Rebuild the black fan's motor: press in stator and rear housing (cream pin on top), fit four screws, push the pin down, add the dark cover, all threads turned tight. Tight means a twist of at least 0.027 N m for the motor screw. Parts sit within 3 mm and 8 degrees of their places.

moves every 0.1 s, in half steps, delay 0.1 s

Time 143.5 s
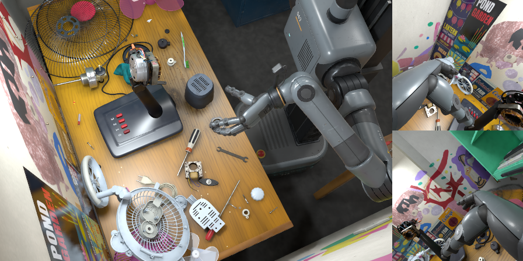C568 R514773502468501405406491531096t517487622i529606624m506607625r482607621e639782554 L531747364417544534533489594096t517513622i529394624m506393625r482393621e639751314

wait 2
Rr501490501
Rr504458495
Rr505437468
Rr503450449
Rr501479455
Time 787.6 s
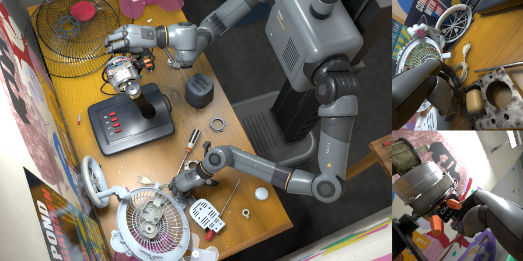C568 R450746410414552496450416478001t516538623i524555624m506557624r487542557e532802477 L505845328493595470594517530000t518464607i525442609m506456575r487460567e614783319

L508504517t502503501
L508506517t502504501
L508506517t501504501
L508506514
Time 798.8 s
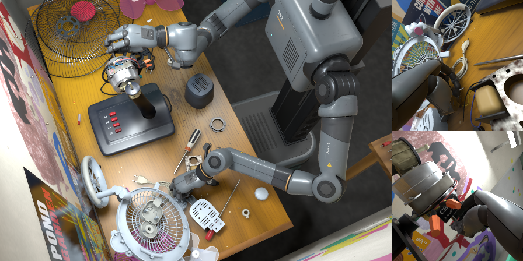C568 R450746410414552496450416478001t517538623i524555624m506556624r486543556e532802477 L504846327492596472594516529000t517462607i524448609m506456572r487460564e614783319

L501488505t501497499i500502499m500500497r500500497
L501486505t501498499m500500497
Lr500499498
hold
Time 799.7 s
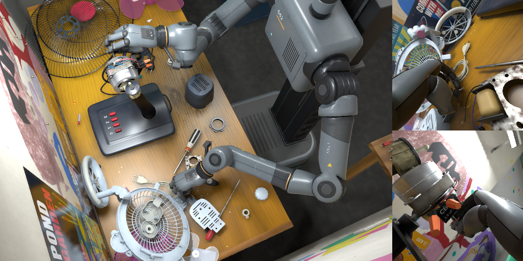C568 R450746410414552496450416478001t517538623i524555624m506556624r486543556e532802477 L504844329492596472594516529000t517462607i524448609m506456569r487459561e614783319

L490470536
L481472551
L462486559e448520515
L443498559
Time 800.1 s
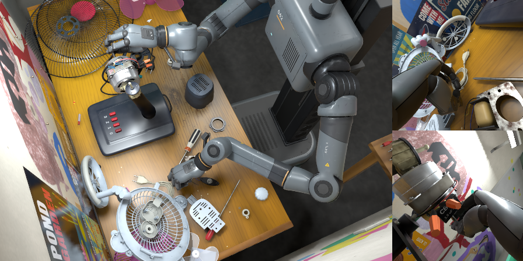C568 R450746410414552496450416478001t517538623i524555624m506556624r486543556e532802477 L501838337492596472594517529000t517462607i524448609m506456569r487459561e607785321

L438508556
L440512552
L447516545
L454522540
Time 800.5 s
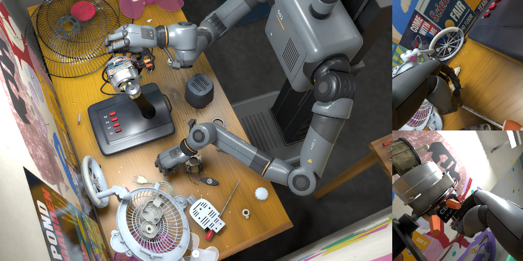C568 R450746410414552496450416478001t517538623i524555624m506556624r486543556e532802477 L488840349492596472594516529000t517462607i524448609m506456569r487459561e593791329

L472524527
L486522515
L497512505
L499502502
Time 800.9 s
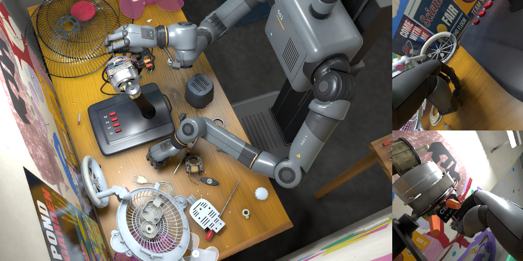C568 R450746410414552496450416478001t517538623i524555624m506556624r486543556e532802477 L482845354492596472594516529000t517462607i524448609m506456569r487459561e588794333

hold
hold
L503502499
L503506499
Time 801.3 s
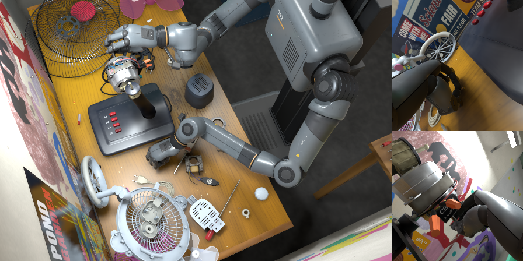C568 R450746410414552496450416478001t517538623i524555624m506556624r486543556e532802477 L482845355492596472594517529000t517462607i524448609m506456569r487459561e589794333

Rt505530485i499487494m500488494 L501506498
hold
hold
L502498501
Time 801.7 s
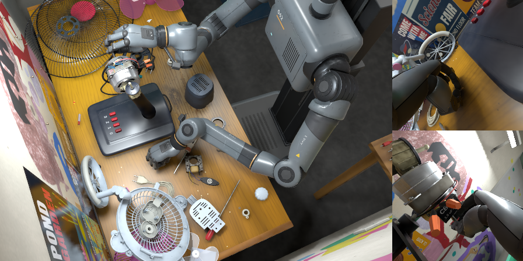C568 R450746410414552496450416478001t517538623i524555624m506556624r486543556e532802477 L482846354492596472594517529000t517462607i524448609m506456569r487459561e589794333

hold
hold
Lt500499500i500501500
Lt500501500i500501500
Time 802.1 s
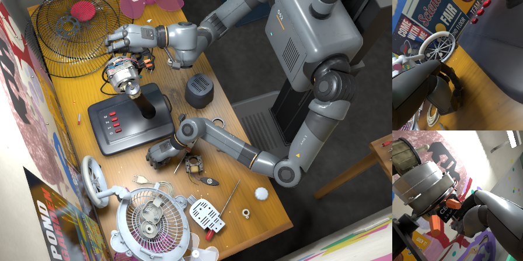C568 R450746410414552496450416478001t517538623i524555624m506556624r486543556e532802477 L482846354492596472594517529000t517462607i524448609m506456569r487459561e589794333

Li500499500
Lt500502500i500498500
Lt500507500i501491500m500500503r500501503
Lt500506500i501491500m500500504r500501504
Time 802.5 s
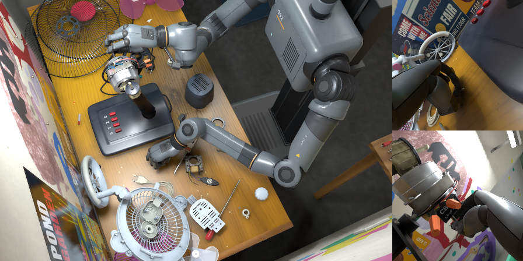C568 R450746410414552496450416478001t517538623i524555624m506556624r486543556e532802477 L482846354492596472594517529000t517464607i524447609m506456569r487459561e589794333

Lt500504500m500500505r500501504
Lr500500503
hold
Lm500500501
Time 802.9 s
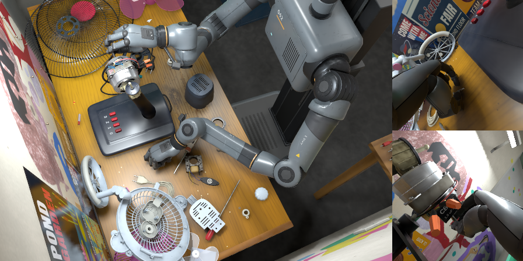C568 R450746410414552496450416478001t517538623i524555624m506556624r486543556e532802477 L482846354492596472594517529005t517469607i525439609m506456575r487460566e589794333

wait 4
L501494498502500501500
L501488498504496500500
L503486495513488498500
L504488493521480496500e497496498
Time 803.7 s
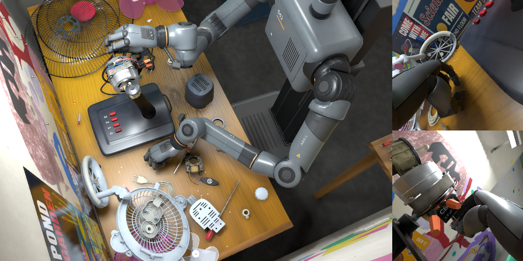C568 R450746410414552496450416478001t517538623i524555624m506556624r486543556e532802477 L482845354493597476593515534005t517469607i525439609m506456575r487460566e589794333

L505492491525476497500
L503494490525476497500
L505498491525478497500
L505500491521480496500
